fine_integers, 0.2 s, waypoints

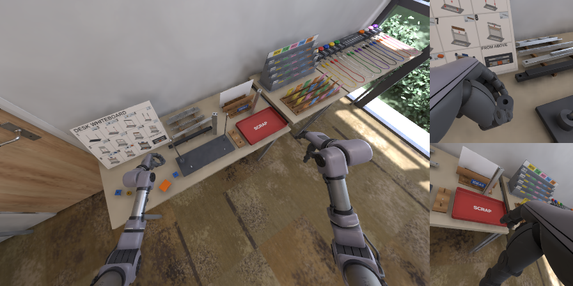R 500 -400 293, 0 0 -100, 100 0 0, 96, tips 15 -12 123, 26 105 124, 5 106 125, -16 106 122, -40 102 103. L 526 327 64, 27 -47 -84, -87 -49 0, 22, tips 15 -26 124, 22 -64 126, 5 -63 125, -12 -43 56, -28 -40 51. Base. Head 0 63. Camera 223 0 891, 45 0 -89, 0 -100 0
49987,-39996,29302,22212,22213,-6,9600,1502,-1206,12306,2592,10543,12443,500,10634,12532,-1610,10619,12174,-3972,10202,10318,52606,32666,6379,23932,-13917,7018,2208,1494,-2628,12409,2198,-6414,12561,500,-6258,12505,-1176,-4269,5555,-2774,-4015,5088,0,0,0,-3,10997

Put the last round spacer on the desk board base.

49986,-39978,29298,22219,22211,-8,9600,1499,-1201,12307,2592,10539,12445,500,10631,12533,-1610,10615,12175,-3972,10200,10320,52586,32756,9379,23706,-14204,6951,745,1794,-5328,11509,2097,-4901,12039,500,-5059,12003,-1162,-4242,5586,-2753,-4024,5080,-2,0,0,-9,10999
